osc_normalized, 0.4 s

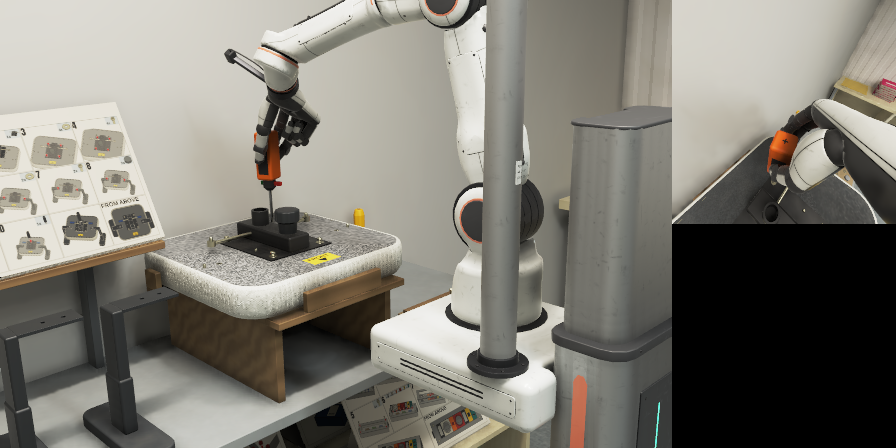R 701 -17 429, 39 14 -91, 35 -94 1, 35, tips 23 37 176, 34 94 178, 9 94 177, -14 61 79, -31 60 72. Base. Camera -692 1026 748, 72 -64 -27, -67 -74 -3

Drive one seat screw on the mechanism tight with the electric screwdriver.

[0.002, -0.003, -0.003, 0.000, 0.000, 0.000, 0.69, 0.000, 0.000, 0.000, 0.000, 0.000, 0.000, 0.000, 0.000, 0.000, 0.000, 0.000, 0.000, 0.000, 0.000, 0.000, 0.000, 0.000, 0.000]
